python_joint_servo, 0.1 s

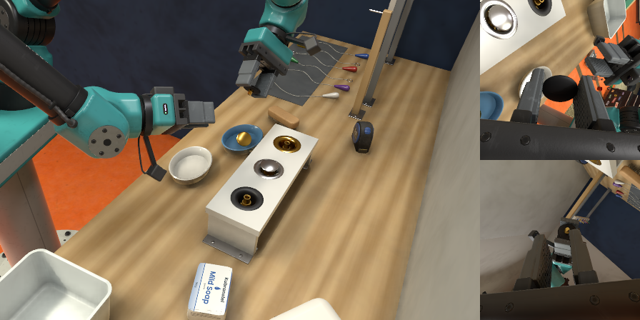R joints 2 30 114 127 42 148, 645 -101 204, 78 60 -17, -52 49 -70, 24. L joints -14 48 62 33 73 140, 711 4 224, -14 -76 -63, -65 -41 64, 36. Camera 827 -682 612, -14 75 -64, 97 25 8
right.servo_j([0.041, 0.530, 1.985, 2.217, 0.736, 2.583])
right.gripper.move(0.024)
left.servo_j([-0.249, 0.845, 1.087, 0.574, 1.273, 2.451])
left.gripper.move(0.036)

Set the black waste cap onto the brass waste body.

right.servo_j([0.032, 0.442, 2.018, 2.255, 0.519, 2.581])
left.servo_j([-0.284, 0.897, 1.003, 0.358, 1.283, 2.571])
left.gripper.move(0.029)
